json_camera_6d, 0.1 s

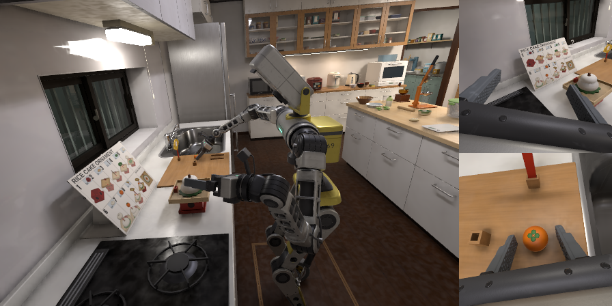R -221 21 1540, -65 74 14, -21 -36 91, 65. L -74 76 632, -86 -7 50, 51 0 86, 110. Base. Camera 622, -7 -92 -38
{"right": {"position": [-0.221, 0.021, 1.540], "rotation": [-0.727, -0.565, -0.390, -0.209, -0.359, 0.910], "gripper": 0.065}, "left": {"position": [-0.074, 0.076, 0.632], "rotation": [0.060, -0.998, -0.033, 0.506, 0.002, 0.862], "gripper": 0.110}, "base": [0.000, 0.000, 0.000]}

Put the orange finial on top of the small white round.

{"right": {"position": [-0.221, 0.021, 1.540], "rotation": [-0.724, -0.565, -0.396, -0.210, -0.366, 0.907], "gripper": 0.025}, "left": {"position": [-0.074, 0.076, 0.632], "rotation": [0.060, -0.998, -0.033, 0.506, 0.002, 0.862], "gripper": 0.110}, "base": [0.000, 0.000, 0.000]}
